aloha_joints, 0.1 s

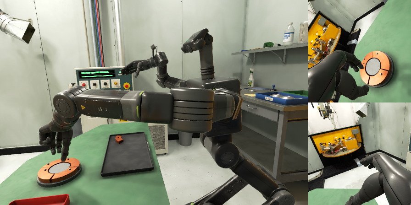R joints 107 64 -50 136 -117 91 -66, 436 -206 339, 62 52 -59, 76 -60 27, 96, tips 15 -12 123, 21 106 124, 4 106 125, -13 107 122, -28 104 102. L joints 113 54 -104 76 112 -50 -31, 630 309 106, 18 5 -98, -70 71 -9, 43, tips 15 -18 124, 23 -76 126, 6 -76 125, -10 -41 66, -22 -40 59. Torso joints 226. Base. Camera 339 839 371, -4 -98 -21, -100 5 -4
[1.972, 0.938, -1.818, 1.328, 1.947, -0.876, -0.535, 0.45, 0.015, -0.018, 0.124, 0.023, -0.076, 0.126, 0.006, -0.076, 0.125, -0.010, -0.041, 0.066, -0.022, -0.040, 0.059, 1.861, 1.119, -0.879, 2.371, -2.049, 1.589, -1.152, 1.00, 0.015, -0.012, 0.123, 0.021, 0.106, 0.124, 0.004, 0.106, 0.125, -0.013, 0.107, 0.122, -0.028, 0.104, 0.102, 0.226, 0.000, 0.000, 0.000]

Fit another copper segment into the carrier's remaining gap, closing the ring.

[2.048, 1.074, -1.790, 1.466, 1.830, -0.823, -0.543, 0.45, 0.015, -0.017, 0.125, 0.023, -0.076, 0.126, 0.006, -0.075, 0.125, -0.010, -0.041, 0.065, -0.022, -0.040, 0.059, 1.860, 1.118, -0.880, 2.369, -2.051, 1.589, -1.153, 1.00, 0.015, -0.012, 0.123, 0.021, 0.106, 0.124, 0.004, 0.106, 0.125, -0.013, 0.107, 0.122, -0.028, 0.104, 0.102, 0.225, 0.000, 0.000, 0.000]
